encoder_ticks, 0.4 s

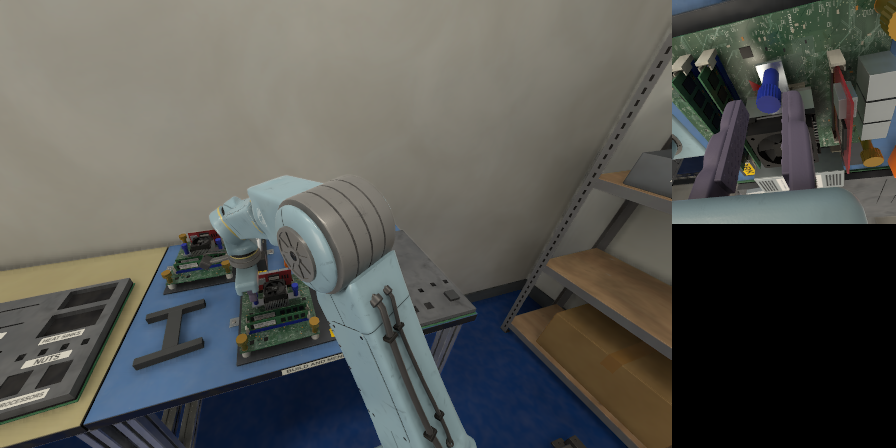R joints -33 23 -6 95 -17 72 96, 497 240 73, 0 0 -100, 100 0 0, 26. Torso joints 387. Camera 26 160 528, 81 -23 -53, -28 -96 0
1670,2314,1978,3133,1853,2869,3144,26,387

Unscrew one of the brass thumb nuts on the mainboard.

1673,2298,1918,3078,1841,2962,3275,31,387
